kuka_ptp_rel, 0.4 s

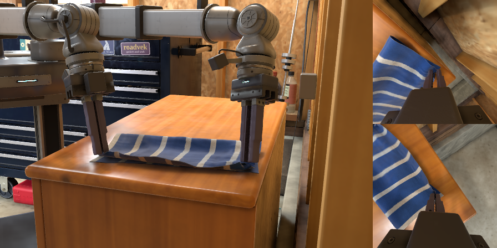R joints -34 60 89 -9 -73 29, 586 143 760, 33 4 -94, 10 -99 -1, 2. L joints 21 126 153 19 -80 73, 751 360 763, 28 -23 -93, 96 14 26, 8. Torso joints 495. Camera 1293 -58 989, -85 46 -24, 47 88 1

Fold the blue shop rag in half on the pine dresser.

R: PTP_REL {A1 2.50, A2 8.5, A3 8.3, A4 2.34, A5 -3.16, A6 -3.08}
R: GRIP(32.0)
L: PTP_REL {A1 -0.71, A2 7.1, A3 7.0, A4 -0.81, A5 0.05, A6 0.81}
L: GRIP(32.2)
